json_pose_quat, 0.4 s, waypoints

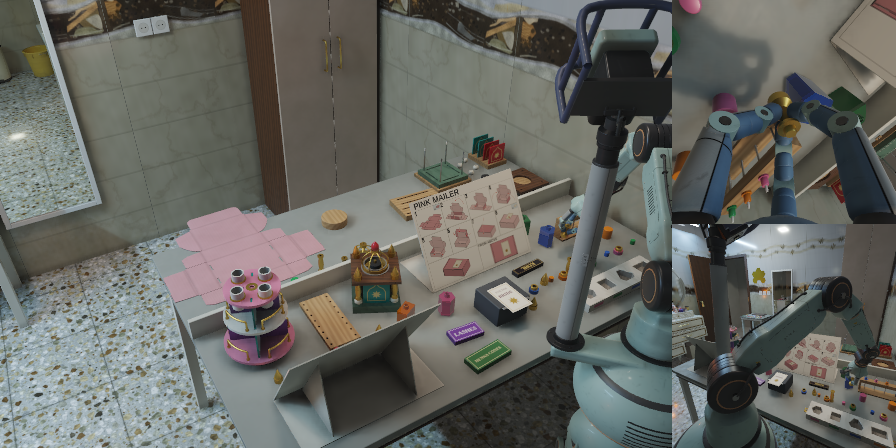R 569 210 95, 13 35 -93, 48 80 37, 7, tips 0 -11 146, 11 6 146, -11 6 146. Base. Camera -1253 347 1271, 77 30 -56, 34 -94 -4
{"arm": {"position": [0.569, 0.210, 0.095], "rotation": [0.016, 0.257, 0.947, 0.190], "gripper": 0.007, "thumb": [0.000, -0.011, 0.146], "index": [0.011, 0.006, 0.146], "middle": [-0.011, 0.006, 0.146]}, "base": [0.000, 0.000, 0.000]}

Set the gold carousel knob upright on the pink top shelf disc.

{"arm": {"position": [0.561, 0.196, 0.152], "rotation": [-0.031, 0.524, 0.844, 0.112], "gripper": 0.000, "thumb": [0.000, -0.003, 0.143], "index": [0.001, 0.000, 0.141], "middle": [-0.001, 0.001, 0.141]}}
